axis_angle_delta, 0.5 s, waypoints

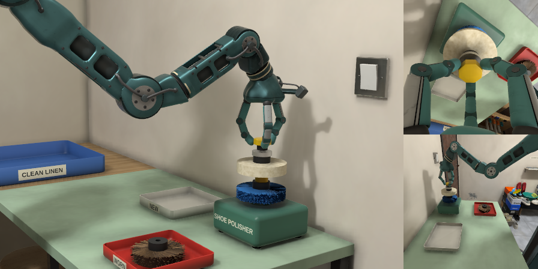R 621 145 234, 0 0 -100, -87 -49 0, 37, tips 0 -28 152, 23 13 152, -23 13 152. Base. Camera 305 -1165 479, 13 98 -17, 99 -13 1

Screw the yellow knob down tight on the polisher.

position: 0.0 0.0 0.1; rotation: 0.00 0.00 1.00 28.1; gripper: 4.6; thumb: 0.0 -0.5 0.0; index: 0.3 0.2 -0.1; middle: -0.4 0.3 -0.1
base: 0.0 0.0 0.0
